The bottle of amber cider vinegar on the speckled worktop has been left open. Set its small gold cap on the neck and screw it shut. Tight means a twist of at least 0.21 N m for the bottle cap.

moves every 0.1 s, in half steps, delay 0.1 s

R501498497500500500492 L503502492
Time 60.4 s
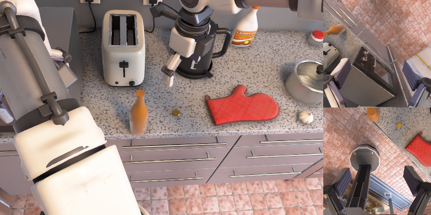C556 R524623358500600500564500577096e582541310 L460592313500600500436500423096e498574253

R503508501500498500500 L506510493501496497500e504488494
R505522507500494500485 L508522494502492490500e511470485
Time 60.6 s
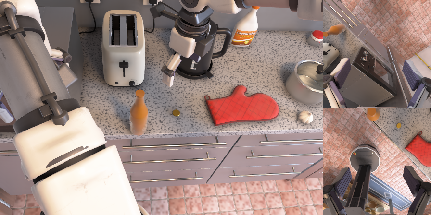C556 R524623358500600500564500577091e582541310 L460592313500600500436500423096e497575253

R510548518500490500500 L512542497506484482500e515460478
R513570529500486500492 L514560498508478477500e507470482
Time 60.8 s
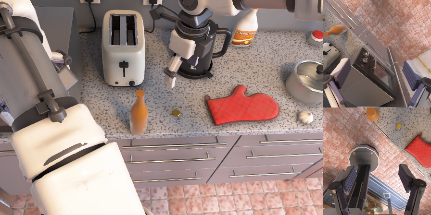C556 R525625359500600500562500578081e582542311 L461595313504600501439503421096e499571252

R516590537500484500500 L516578502508474473500
R515598541500482500492 L518584506509474470500
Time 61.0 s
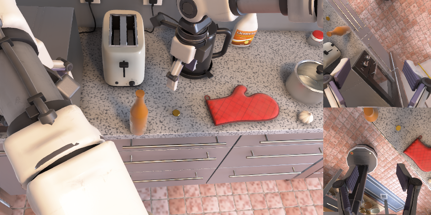C556 R526633362500600499558500581073e581544315 L462601313512599504446510416096e501567249

R516602543503482501500 L517586508509474470500
R516602543503482501492 L516586506510472472500
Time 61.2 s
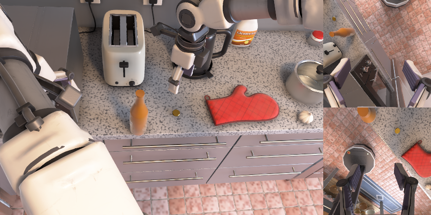C556 R528643367500600499553501585065e580547321 L464610314522597508455517412096e501565248

R517600540503482501500 L517584504510472472500
R518600542502482499493 L517584504509472470500
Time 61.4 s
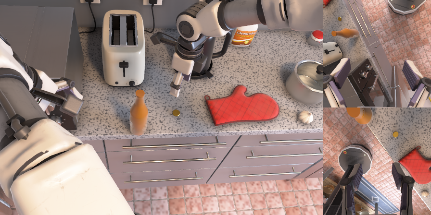C556 R529653371500600499548501588058e579552327 L465619316530595513465523409096e500565247

R518600542502484499500 L516584506509474470500
R516602543503484501495 L514586507507474471500
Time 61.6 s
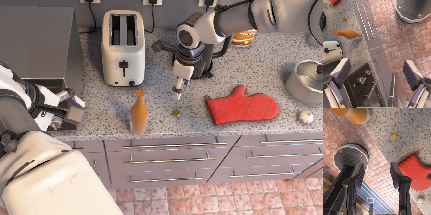C556 R531663376500600499543501590051e578557334 L467627316538591518476529407096e499566247

R514604542503482501500 L514586507509474470500
R515602541503482501500 L516584506510474472500
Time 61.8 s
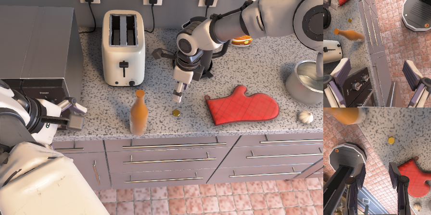C556 R532673380500600499538501593046e577564340 L468636317545586524488533406096e497568247

R516602537502482499500 L516584506510472472500
R514604533503482501500 L515584504508472473500
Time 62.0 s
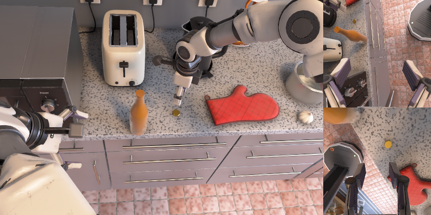C556 R534683384500600499532501595046e576571345 L469644319550581531499536407096e494570248

R513606529503482501500 L515584504507474471500
R510608528503484501500 L513584505509474470500
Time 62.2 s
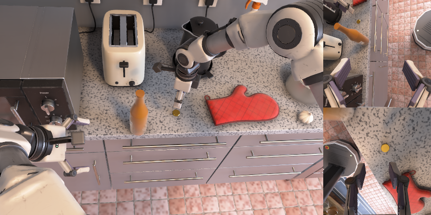C556 R535693388500600499526501596046e574578349 L471652319555575538511538408096e491574248

R508598523502486499500 L511578506509474470500
R507586517502488499500 L511566506510472472500
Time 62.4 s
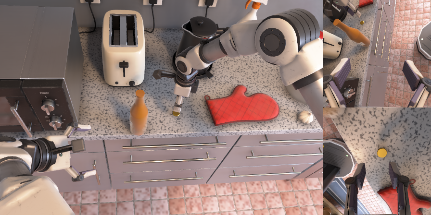C556 R536704390500600499521501598046e572587353 L472661320558568544523539411096e488578249

R504562509 L510546502507476475500
R506542504 L508532499506482482500
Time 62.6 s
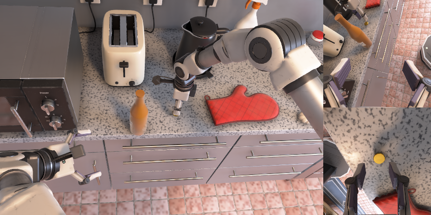C556 R536712392501600499517500598046e571594355 L473667322560561552535538414096e485583250

R504522500 L506516498504490490500
R501508497501500502500
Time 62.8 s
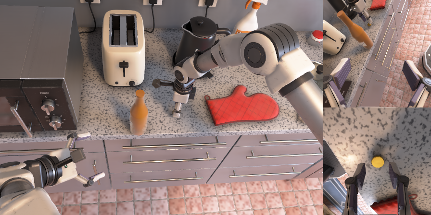C556 R537716393501600500517500599046e570598355 L474670322561557556541537417096e484585250

L501500497
R499496498
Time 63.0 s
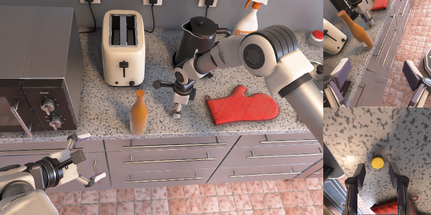C556 R537717393500600500517500599046e570600356 L474670322561556557543537418096e483586250

hold
hold
hold
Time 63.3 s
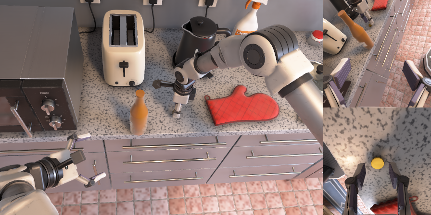C556 R537717393500600500517500599046e570600356 L474670322561556557543537418096e483586250

R502496495 L502496495
R501494493 L503496492
hold
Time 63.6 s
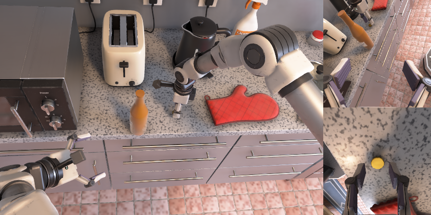C556 R537716393500600500517500599046e570600356 L474670322561556557543537418096e483586250

hold
hold
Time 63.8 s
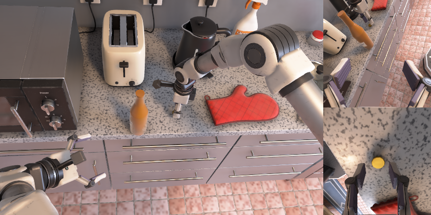C556 R537716392500600500517500599046e570599356 L474670321561556557543537418096e483586250

hold
R502512499500500500497
R502524499500500500497
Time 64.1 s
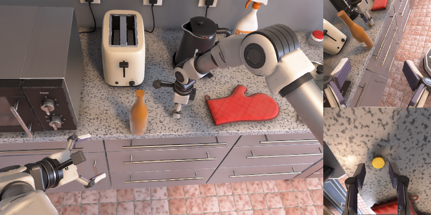C556 R537716393500600500517500599046e570599356 L474670321561556557543537418096e483586250

R502528499
R502520499
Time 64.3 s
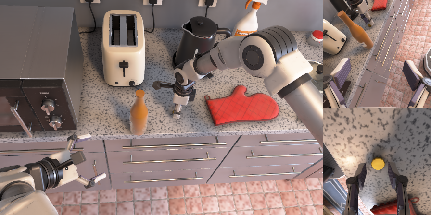C556 R537719393500600500517500599043e569601356 L474670321561556557543537418096e483586250

R502512499
R501504497
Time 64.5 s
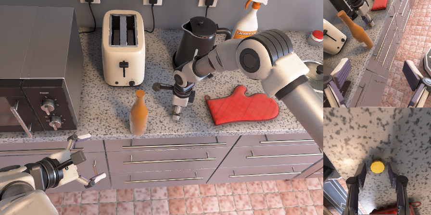C556 R537721393500600499517500599043e569603356 L474670321561556557543537418096e483586250

hold
hold
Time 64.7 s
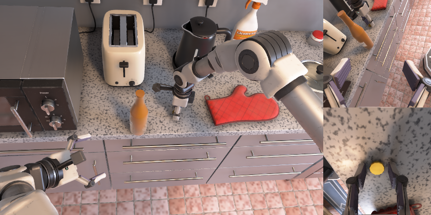C556 R537722393500600500517500599043e569604356 L474670321561556557543537418096e483586250

hold
R501498497502500499460
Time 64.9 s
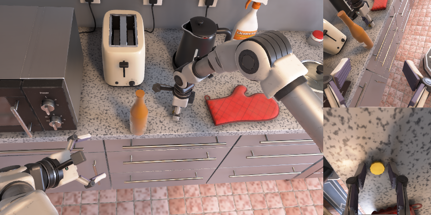C556 R537722393500600500517500599043e568604356 L474670321561556557543537418096e483586250

R501498497502500499460
R501498497500500500460
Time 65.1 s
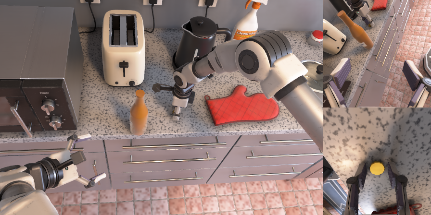C556 R537722393500600500517500599036e568604356 L474670321561556557543537418096e483586250

R501500497500500500471 L501498497
hold
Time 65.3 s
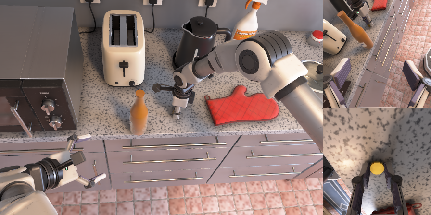C556 R537722393500600500517500599028e568604356 L474670321561556557543537418096e483586250

hold
R501490497
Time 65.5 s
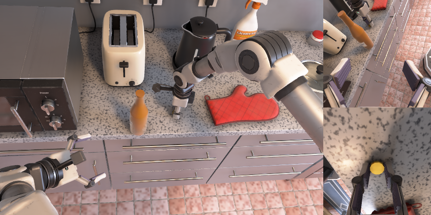C556 R537722393500600500517500599028e568604356 L474670321561556557543537418096e483586250

R501472497
R498440496500496500500
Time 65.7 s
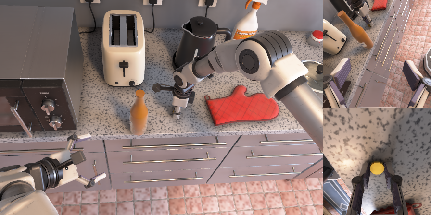C556 R537721393500600500517500599028e568604356 L474670321561556557543537418096e483586250

R496408495500492500500
R492388491500486500500 L504500498501496497500
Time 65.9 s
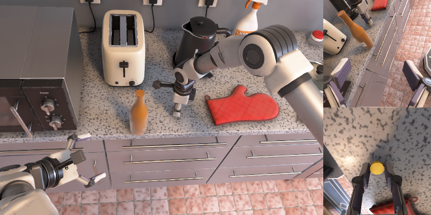C556 R537715393500600500515500599028e570600356 L474670322561556556543537417096e483586250

R488384488499478498500 L504506505502492490500
R483384486499474498500 L508518518504486483500
